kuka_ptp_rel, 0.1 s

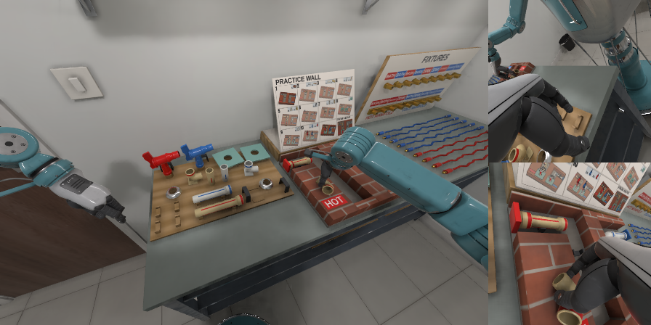R joints 60 46 -53 107 39 -97 74, 527 -273 75, -12 7 -99, 86 -49 -14, 10, tips 15 30 124, 15 66 125, 6 44 67. L joints 75 82 -71 108 122 -80 -79, 363 341 123, 0 1 -100, 20 98 1, 29, tips 15 -17 124, 15 -77 125, 6 -44 74. Torso joints 300. Base. Head 0 43. Camera 154 0 510, 73 0 -68, 0 -100 0

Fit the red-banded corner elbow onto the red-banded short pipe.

R: PTP_REL {A1 0.72, A2 0.08, A3 0.05, A4 -0.01, A5 0.01, A6 0.07, A7 -1.22}
R: GRIP(0.0)
R: SET_middle({middle_x 0.0, middle_y 0.0, middle_z -1.5})
L: GRIP(28.6)
